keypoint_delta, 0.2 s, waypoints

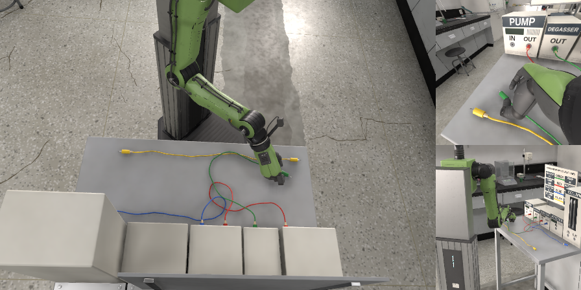R 304 988 425, 57 82 9, 6 6 -100, 14, tips 17 26 106, 17 68 108, 7 44 74, -10 40 66. Base. Camera 1008, 8 88 46, 100 -9 0

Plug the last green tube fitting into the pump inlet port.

R512512501498500506500500497t500500500i500500500m500500500r500500500 B500500500
